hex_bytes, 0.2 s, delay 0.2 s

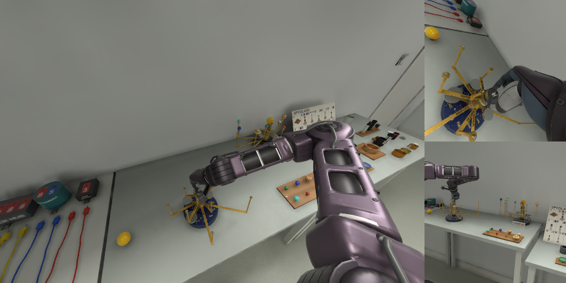R -50 479 304, 0 100 -1, -74 1 67, 12, tips 13 23 104, 13 58 105, 5 37 54, -8 34 48, -18 33 44. Base. Camera 636, 0 63 78, 100 0 0

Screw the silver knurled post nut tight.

7FC8017FF7F880883AFFF8008008008008008008008008007F280C7F67F88147ED800800800
